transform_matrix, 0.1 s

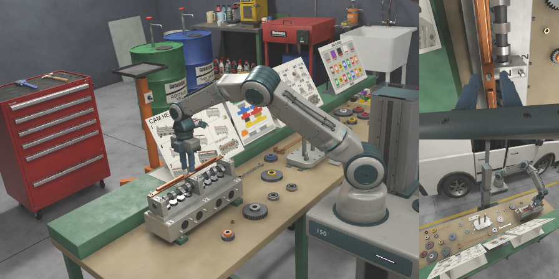R 249 -578 198, 1 1 -100, -2 100 1, 30. Base. Camera 1139 510 906, -62 -67 -40, -70 71 -9
matrix: -1.000 -0.024 0.014 0.249 -0.024 1.000 0.006 -0.578 -0.014 0.006 -1.000 0.198; gripper: 0.030
base: 0.000 0.000 0.000

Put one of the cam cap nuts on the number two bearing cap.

matrix: -1.000 0.011 0.015 0.202 0.011 1.000 0.005 -0.577 -0.014 0.006 -1.000 0.206; gripper: 0.027
